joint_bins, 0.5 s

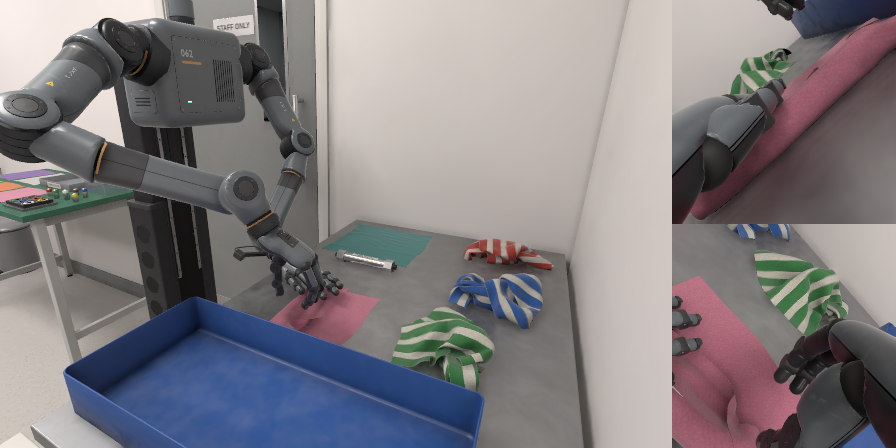R joints 24 60 -58 104 30 -44 46, 539 -228 898, -8 -2 -100, 96 27 -8, 45, tips 17 16 124, 26 77 125, 6 78 125, -15 78 121. L joints 34 11 -98 64 -32 -59 118, 466 -93 785, 34 -6 -94, -92 16 -35, 27, tips 58 -103 74, 33 -140 100, 6 -153 101, -22 -144 97. Torso joints 813. Base. Camera 920 -754 1260, -45 83 -32, 88 48 0

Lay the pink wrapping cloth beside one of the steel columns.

129 147 135 140 146 129 120 133 128 126 128 128 130 128 128 130 128 128 130 128 119 82 130 76 111 113 161 72 128 128 128 128 128 128 128 128 128 128 128 128 128 128 128 128
